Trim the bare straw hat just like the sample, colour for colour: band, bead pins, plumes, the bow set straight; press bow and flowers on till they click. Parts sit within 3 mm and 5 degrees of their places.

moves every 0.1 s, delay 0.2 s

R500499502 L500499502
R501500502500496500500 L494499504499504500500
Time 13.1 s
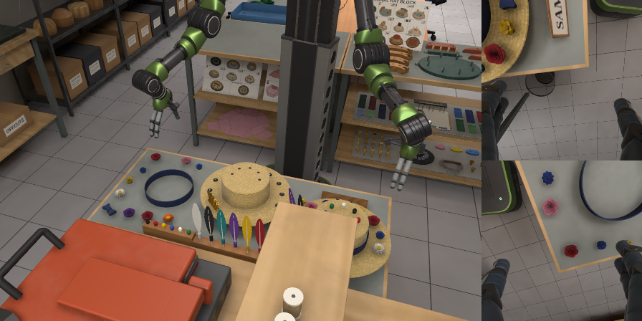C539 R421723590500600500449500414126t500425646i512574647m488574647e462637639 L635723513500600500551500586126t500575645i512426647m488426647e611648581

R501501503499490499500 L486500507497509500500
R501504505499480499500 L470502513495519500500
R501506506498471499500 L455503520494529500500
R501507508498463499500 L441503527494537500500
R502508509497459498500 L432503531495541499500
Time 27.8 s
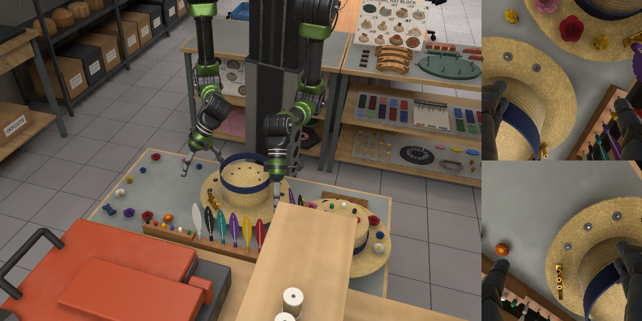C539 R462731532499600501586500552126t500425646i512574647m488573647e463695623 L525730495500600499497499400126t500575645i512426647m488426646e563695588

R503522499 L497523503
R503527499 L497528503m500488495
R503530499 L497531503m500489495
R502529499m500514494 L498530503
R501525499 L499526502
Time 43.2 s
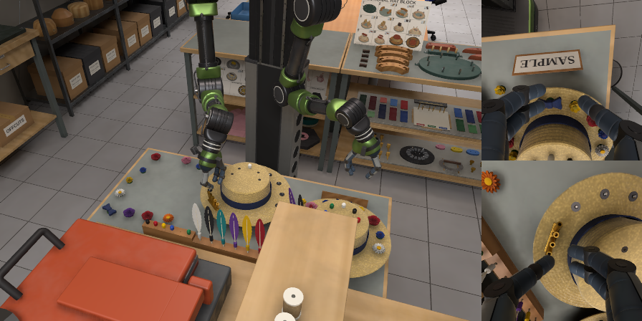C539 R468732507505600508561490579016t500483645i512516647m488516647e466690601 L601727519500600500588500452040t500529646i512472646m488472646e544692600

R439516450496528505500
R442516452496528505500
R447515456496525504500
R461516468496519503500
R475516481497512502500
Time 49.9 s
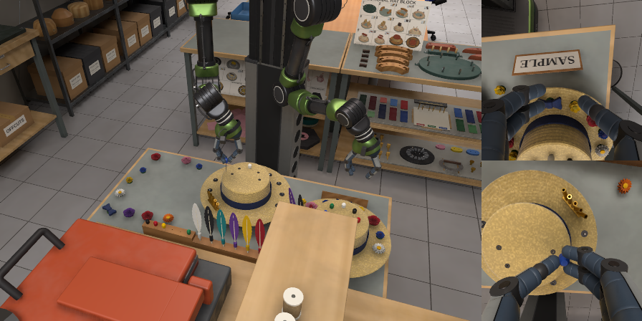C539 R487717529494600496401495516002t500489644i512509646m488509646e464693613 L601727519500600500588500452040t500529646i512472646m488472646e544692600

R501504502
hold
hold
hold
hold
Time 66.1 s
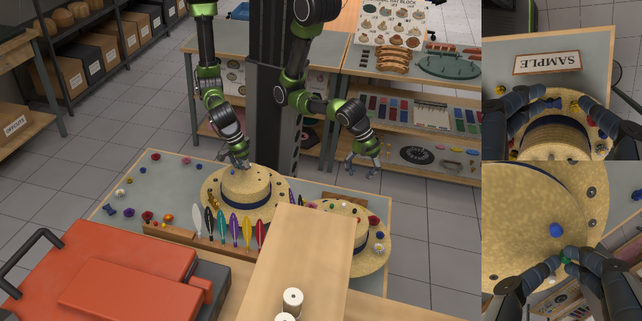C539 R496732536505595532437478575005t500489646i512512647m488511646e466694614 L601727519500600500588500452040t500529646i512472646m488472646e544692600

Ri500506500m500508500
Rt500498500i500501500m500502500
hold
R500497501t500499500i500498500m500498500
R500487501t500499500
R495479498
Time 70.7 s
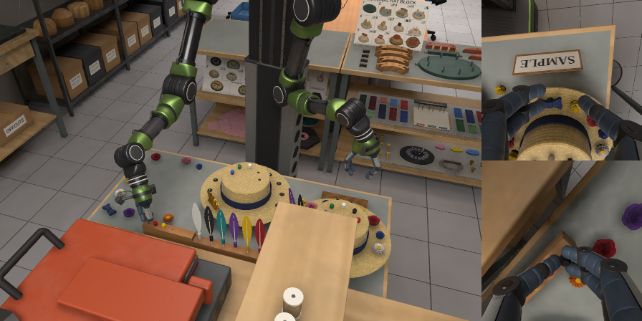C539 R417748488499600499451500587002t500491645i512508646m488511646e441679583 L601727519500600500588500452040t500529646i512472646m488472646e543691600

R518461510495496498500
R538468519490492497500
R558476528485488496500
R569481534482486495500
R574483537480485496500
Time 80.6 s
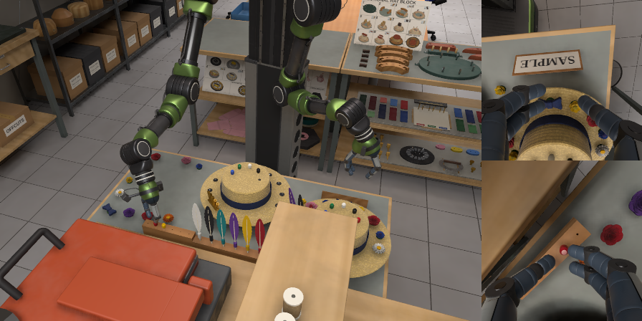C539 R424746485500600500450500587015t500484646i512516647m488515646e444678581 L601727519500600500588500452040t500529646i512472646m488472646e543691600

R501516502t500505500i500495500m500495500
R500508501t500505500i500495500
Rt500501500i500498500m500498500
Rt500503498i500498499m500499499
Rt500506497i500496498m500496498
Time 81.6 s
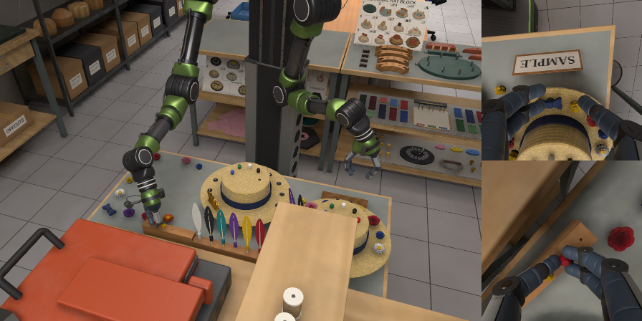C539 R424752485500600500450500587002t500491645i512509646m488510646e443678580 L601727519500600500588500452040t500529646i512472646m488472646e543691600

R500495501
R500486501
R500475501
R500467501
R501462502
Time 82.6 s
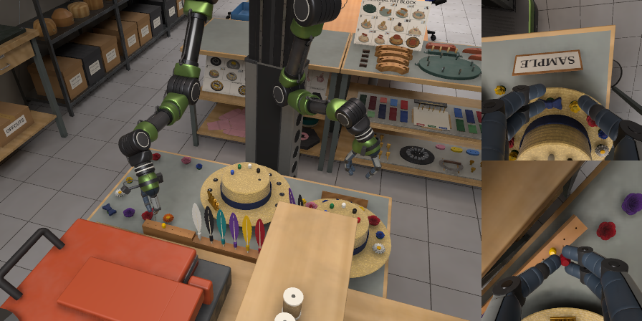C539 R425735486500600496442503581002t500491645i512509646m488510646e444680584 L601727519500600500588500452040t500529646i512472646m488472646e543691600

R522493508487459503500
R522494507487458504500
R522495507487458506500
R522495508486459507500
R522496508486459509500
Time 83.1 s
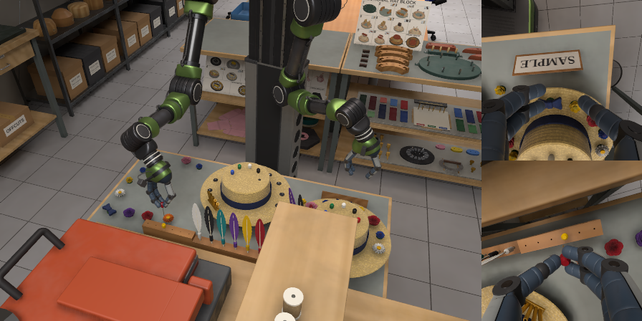C539 R434731488502598479407509535002t500491645i512509646m488510646e446682587 L601727519500600500588500452040t500529646i512472646m488472646e543691600

R522496508486460510500
R522495508486460512500
R522496508486461513500
R523495508485461515500
R522496507485462517500
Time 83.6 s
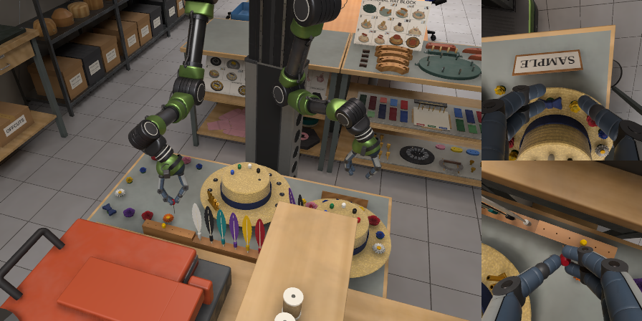C539 R443729491505592461403496477002t500491645i512509646m488510646e449685591 L601727519500600500588500452040t500529646i512472646m488472646e543691600

R522496508485463518500
R522495507485464520500
R522496508485464521500
R522495508485465522500
R522496508485466523500
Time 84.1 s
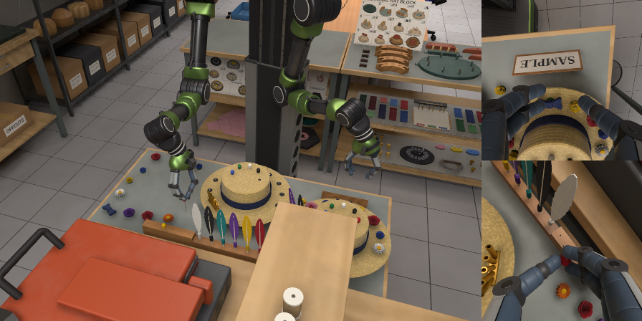C539 R452728493507583445432463436002t500491645i512509646m488510646e454688596 L601727519500600500588500452040t500529646i512472646m488472646e543691600

R523495508485467525500
R523496508486467526500m500494498
R524495510487468527500
R525495510490468528500
R526494511492469530500
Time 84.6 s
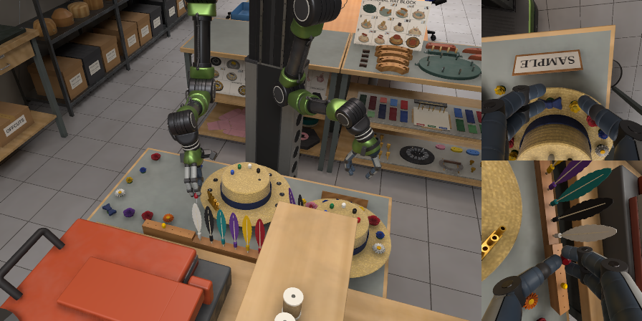C539 R462726496509573432485434427001t500491645i512508646m488510646e460691605 L601727519500600500588500452040t500529646i512472646m488472646e544691600

R528494512495469531500
R529493513498469531500
R530493514501468530500
R530493515504468529500
R530492515507468528500
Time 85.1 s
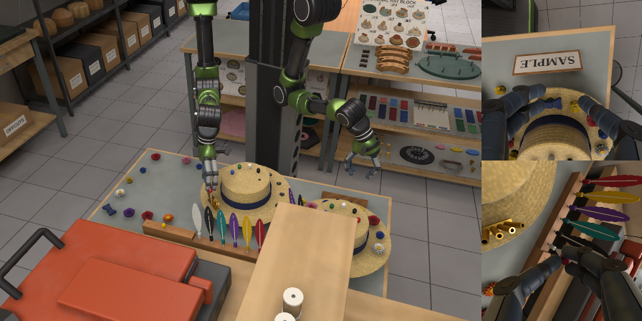C539 R473724500509572432546436439001t500491645i512508646m488510646e465693611 L601727519500600500588500452040t500529646i512472646m488472646e544692600

R531492516510468527500
R531492517512467525500
R532492517514466524500
R532492518516466522500
R532492517517465520500
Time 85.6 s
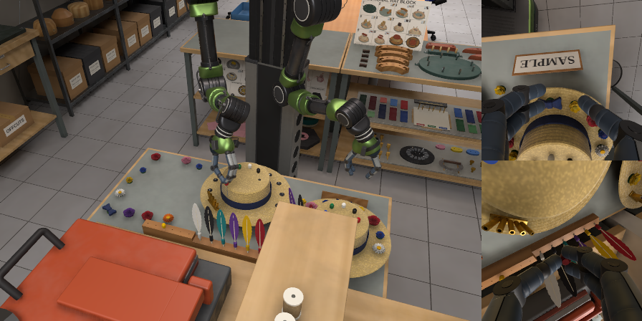C539 R486721507509584447589469465001t500491645i512508646m488510646e470692609 L601727519500600500588500452040t500529646i512472646m488472646e544692600

R532492518517464518500
R531493518517463515500
R531492518517462513500
R531492517518461511500
R531492517518461509500
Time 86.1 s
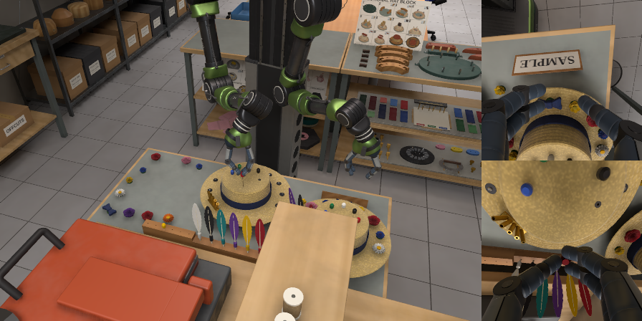C539 R499718514506596473599497512001t500491645i512508646m488510646e476690605 L601727519500600500588500452040t500529646i512472646m488472646e544692600

R531493517517462506500
R527495515515467504500
R520499512511474502500
R512503508507483501500
R505505505
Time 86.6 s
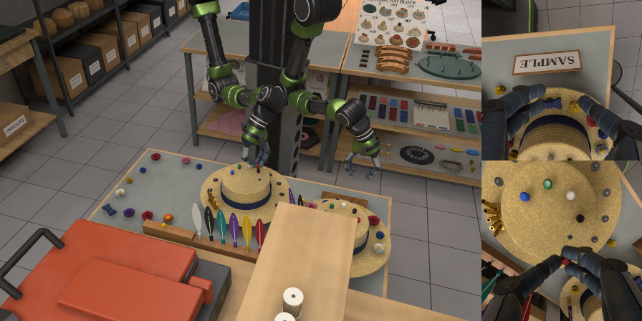C539 R511716521504600499581497558001t500491645i512508646m488510646e481688601 L601727519500600500588500452040t500529646i512472646m488472646e544692600

R502505502
R500504501
R500503501
R499501501500500500500
R499500502
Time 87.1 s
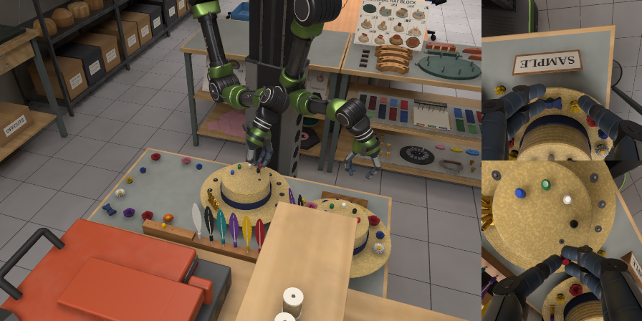C539 R513718522504600502577496564001t500491645i512508646m488510646e481688602 L601727519500600500588500452040t500529646i512472646m488472646e544692600

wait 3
R500500501
R500502501
R499504500
R499505500
R498506499500500501500
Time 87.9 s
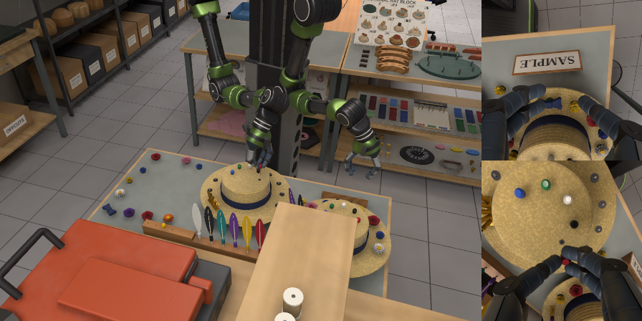C539 R513719522503600502577496564001t500491645i512508646m488510646e481688602 L601727519500600500588500452040t500529646i512472646m488472646e544692600

R499507500
R499507500
R500507501
R500507502
R500507502
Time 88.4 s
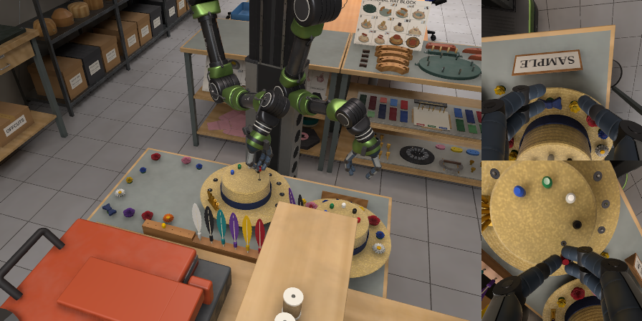C539 R512722521503600503577496564001t500491645i512508646m488510646e481688602 L601727519500600500588500452040t500529646i512472646m488472646e544692600

R500507502499500500500
R500506502499500501500
R500506502
R500506502499500501500
R500507502499500501500
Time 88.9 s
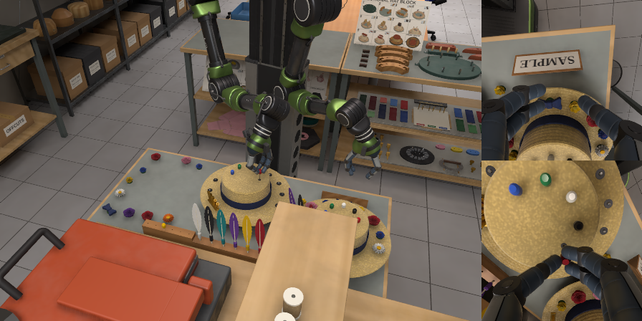C539 R512725521502600502577497564001t500491645i512508646m488510646e481689603 L601727519500600500588500452040t500529646i512472646m488472646e544692600

R500507502
R500507502
R500507501
R500507501
R500507501
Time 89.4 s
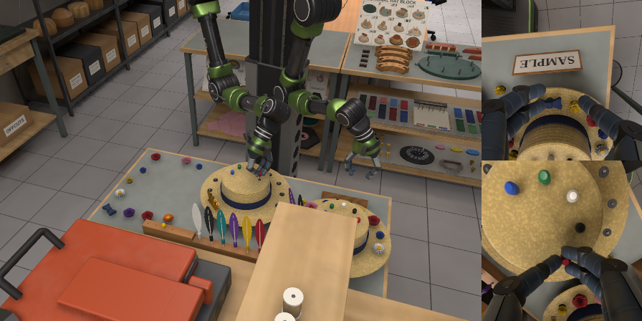C539 R513728521501600501577499564001t500491645i512508646m488510646e480689603 L601727519500600500588500452040t500529646i512472646m488472646e544692600

R499507501
R499507502
R499507502
R500506501
hold
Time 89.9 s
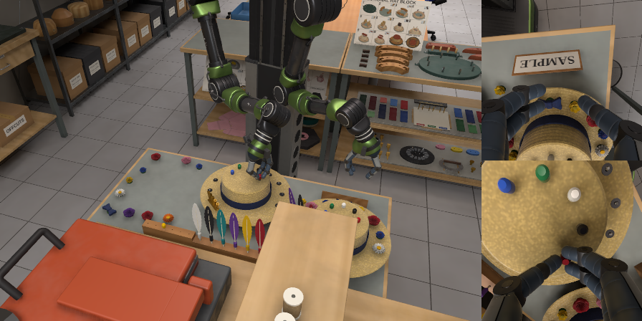C539 R512731521501600501577498564001t500491645i512508646m488510646e480689604 L601727519500600500588500452040t500529646i512472646m488472646e544692600

R500501501
R499499501
hold
hold
hold
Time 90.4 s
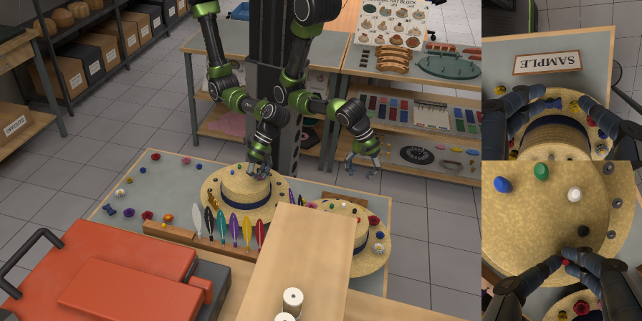C539 R512732521501600501577498564001t500491645i512508646m488510646e480689604 L601727519500600500588500452040t500529646i512472646m488472646e544692600

hold
R500500502
Rt500505498i500497499m500496499
Rt500500499i500501500m500500499
Rt500494500i500506500m500504500
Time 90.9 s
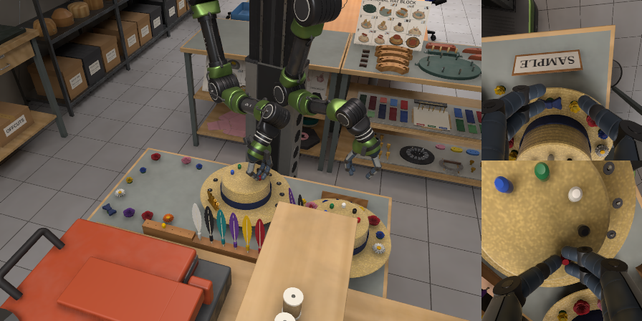C539 R512732521501600501577498564001t500491645i512508646m488510646e480689604 L601727519500600500588500452040t500529646i512472646m488472646e544692600

Rt500492501i500508501m500505501
R500499501t500492501i500508501m500505501
Rt500496501
Ri500502500
hold
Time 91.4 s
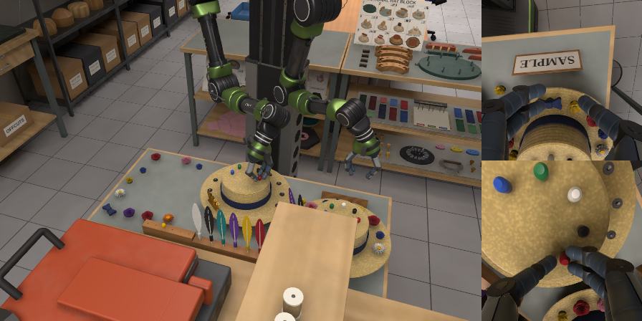C539 R513732521501600501577498564015t500483645i512516647m488515647e480689604 L601727519500600500588500452040t500529646i512472646m488472646e544692600

R499494501t500495500i500504500m500505500
R499485501
R495475494500498500500
R488468482500495500500i500502500
R478468465501490499500
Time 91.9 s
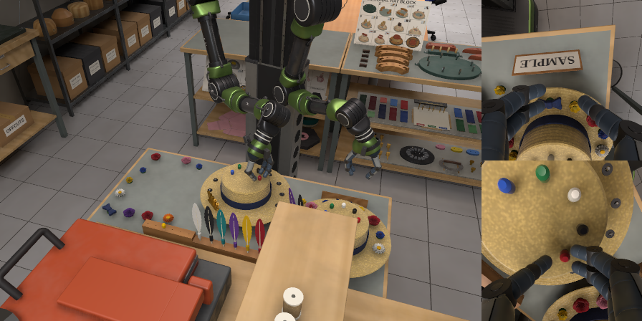C539 R512728521501600501577499564025t500478646i512520647m488520647e480689603 L601727519500600500588500452040t500529646i512472646m488472646e544692600

R468472449501485498500
R461478438501481498500
R457481433500479498500
R456482432500479498500
R456482433500479497500
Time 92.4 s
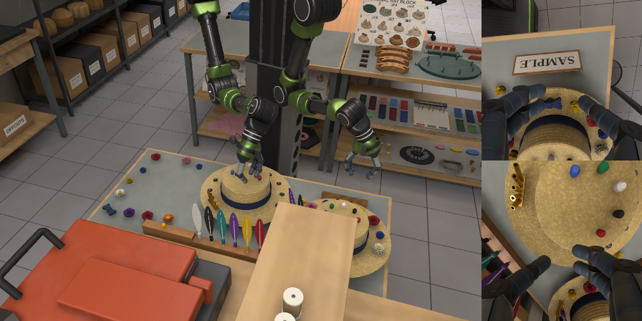C539 R500718500503600504562496579026t500478646i512521647m488521647e479684590 L601727519500600500588500452040t500529646i512472646m488472646e544692600

R458482434500480497500
R460483437499480497500
R467488448499484498500
R477498464499488498500
R487505480
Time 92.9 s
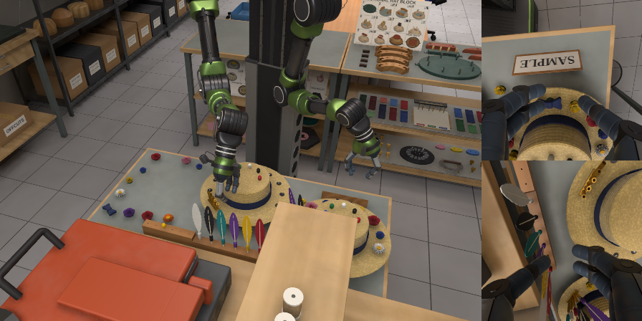C539 R484711473505600506537493593026t500478646i512521647m488521647e473671570 L601727519500600500588500452040t500529646i512472646m488472646e543691601

hold
hold
hold
hold
hold
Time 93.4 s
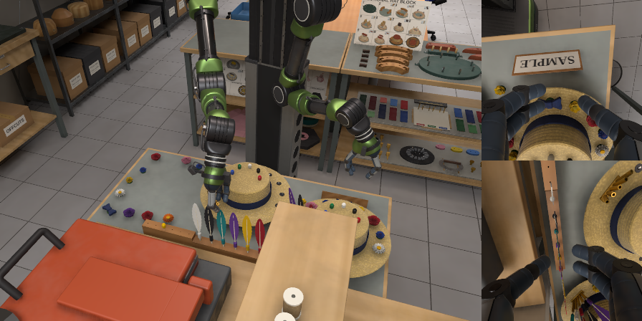C539 R480712468506600506532493595026t500478646i512521647m488521647e471668566 L601727519500600500588500452040t500529646i512472646m488472646e543691601

R500509501499499500500
R501519500
R502531500
R502537499
R501541500
R501542500t500505500i500496500m500495500
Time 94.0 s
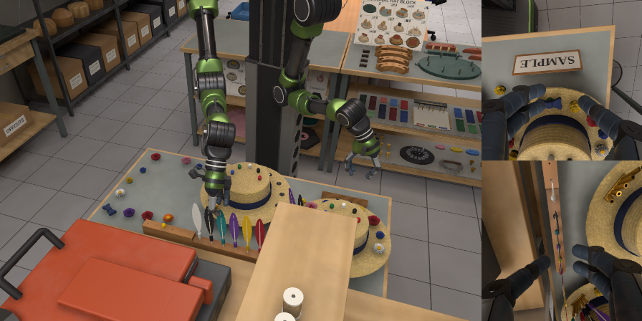C539 R481719467506600505531493595026t500478646i512521647m488521647e471668567 L601727519500600500588500452040t500529646i512472646m488472646e543691601

R500538501t500506500i500495500m500494500
R501531501i500495500m500494500
R500519501t500506500i500495500m500494500
Rt500506500i500495500m500494500
Rt500506500i500495500m500494500
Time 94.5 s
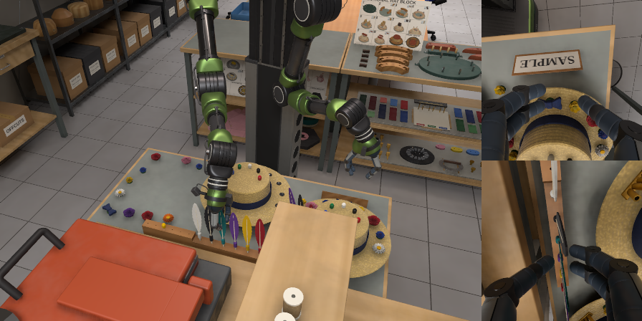C539 R481735467506600505531493595016t500483646i512516647m488515647e471667566 L601727519500600500588500452040t500529646i512472646m488472646e543691601

Rt500506500i500495500m500494500
Rt500506500i500495500m500494500
Rt500505500i500495500m500494500
Rt500501500i500494500
Rt500504498i500498499m500496498
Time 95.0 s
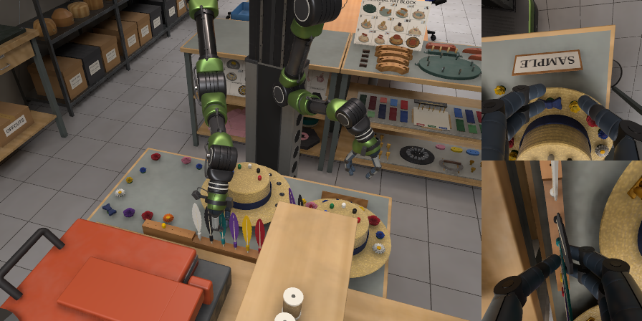C539 R481736467506600505531493595000t500492646i512510647m488507647e471667566 L601727519500600500588500452040t500529646i512472646m488472646e543691601

Rt500508496i500496498m500494497
Rt500513494i500494496m500492495
R500495502i500492496
R499487502i500491496m500491496
R499477502
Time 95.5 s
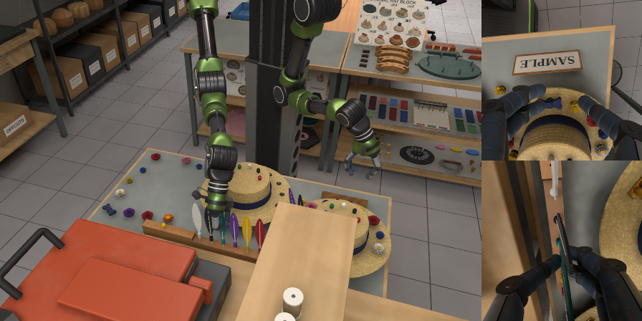C539 R481737467506600505531493595000t500493645i512509647m488506647e471667566 L601727519500600500588500452040t500529646i512472646m488472646e543691601

R499469502m500490496
R499465505502503501500
R500463510505508503500
R502466516509516506500
R504474523513524510500
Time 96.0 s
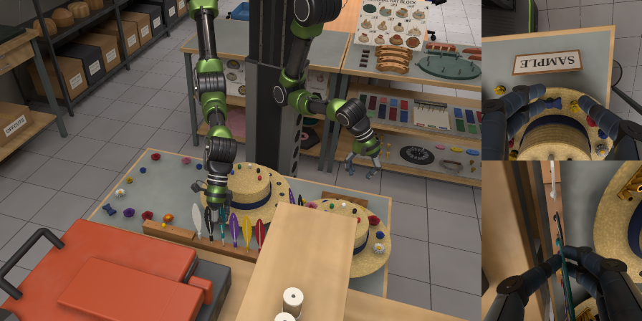C539 R481727468505600506532493594000t500494645i512508647m488506647e472668567 L601727519500600500588500452040t500529646i512472646m488472646e543691601

R506482529516530513500
R506486532517534517500
R506488533517534519500
R506488532516533520500
R504492529513528519500
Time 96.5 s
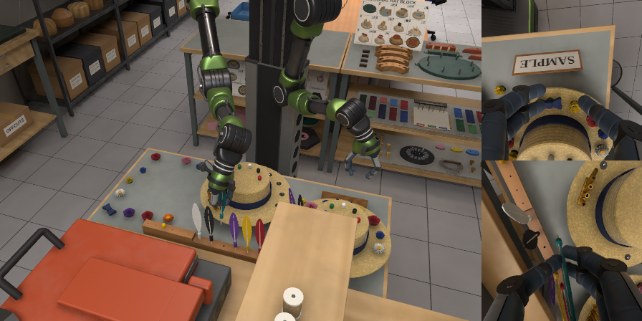C539 R483717478495597524565485574000t500494645i512508647m488506647e479660561 L601727519500600500588500452040t500529646i512472646m488472646e543691601

R502498523509520515500
R500503517505512510500
R498504511
R498503507
R499502504501501500500
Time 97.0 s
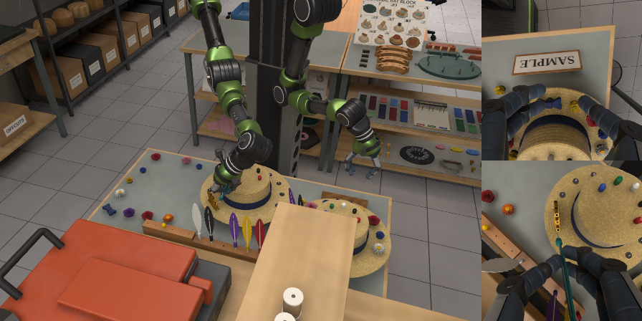C539 R484716488486590541588493547000t500494645i512508647m488506647e484651555 L601727519500600500588500452040t500529646i512472646m488472646e543691601

hold
hold
hold
hold
hold
